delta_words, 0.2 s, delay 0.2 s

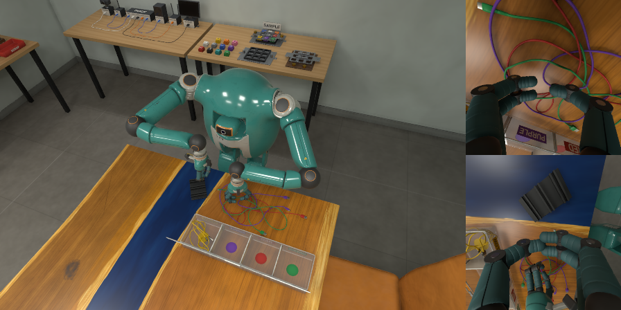R -183 1117 853, 0 100 0, 36 0 93, 0, tips 0 -5 129, 12 3 130, -12 4 130. L -25 1214 777, -1 100 -1, 100 1 9, 17, tips 0 17 129, 12 -16 131, -12 -16 131. Base. Camera 2017, -3 75 66, 100 4 0

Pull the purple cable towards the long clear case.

R right 0t500501499i500500500m500500499 L right 4 down 36 away 1 tipaway 0t500500500i500500500m500500500 B500500500
